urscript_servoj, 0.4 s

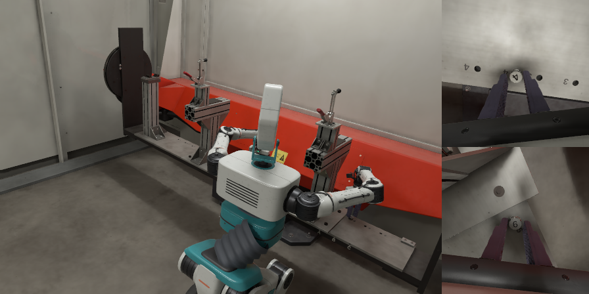R joints 97 34 -109 63 -78 80 -26, 589 -279 44, 0 0 -100, 81 -59 0, 30. L joints 98 37 -113 55 106 -79 31, 598 356 45, 0 0 -100, -28 96 0, 30. Torso joints 39. Base. Camera -1031 -662 1043, 71 58 -41, 66 -75 7
servoj([1.6931, 0.5875, -1.9006, 1.1039, -1.3628, 1.3878, -0.4623]) # right
rq_move(196) # right
servoj([1.7059, 0.6463, -1.9674, 0.9541, 1.8416, -1.3795, 0.5453]) # left
rq_move(195) # left
set_torso([0.039])
set_base([0.000, 0.000, 0.0000])

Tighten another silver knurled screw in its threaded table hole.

servoj([1.6734, 0.5968, -1.8647, 1.1103, -1.3910, 1.3956, -1.4118]) # right
servoj([1.7269, 0.6321, -2.0261, 0.9449, 1.8880, -1.3607, 1.4901]) # left
